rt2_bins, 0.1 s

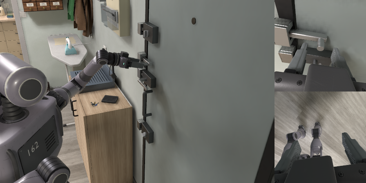R 376 -251 1097, 0 0 -100, 0 -100 0, 94. L 370 606 1259, 78 56 -29, 58 -81 -1, 54. Camera 676 -626 1752, -22 86 -46, 97 25 1

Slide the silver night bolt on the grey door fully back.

0 128 128 128 128 128 128 0 133 131 126 128 128 128 146
